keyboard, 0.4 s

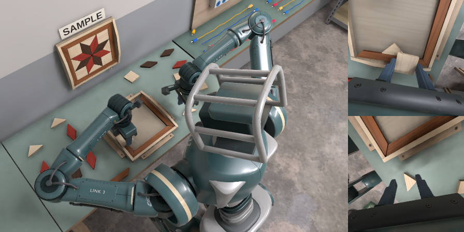R 105 991 680, 0 100 0, -48 0 88, 46. L -122 991 533, -1 100 0, 63 1 -78, 48. Base. Camera 1051, 5 84 54, 100 -6 0

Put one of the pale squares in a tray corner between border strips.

R> d18 f16 w18 e1 L> d30 f16 w5 q3 x8
